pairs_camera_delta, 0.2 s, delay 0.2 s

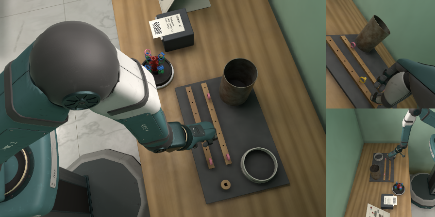R 111 99 862, 13 45 88, 92 -38 6, 12, tips 14 28 124, 21 54 125, 4 55 126. Base. Camera 945, -8 -36 -93

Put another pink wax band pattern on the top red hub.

position x=+24 y=+42 z=+1 rotation rx=+7.7 ry=+7.3 rz=+10.2 grip=+1 thumb thumb_x=+0 thumb_y=+0 thumb_z=+0 index index_x=+0 index_y=+0 index_z=+0 middle middle_x=+0 middle_y=+0 middle_z=+0 | base forward=+0 left=+0 turn_left=+0.0
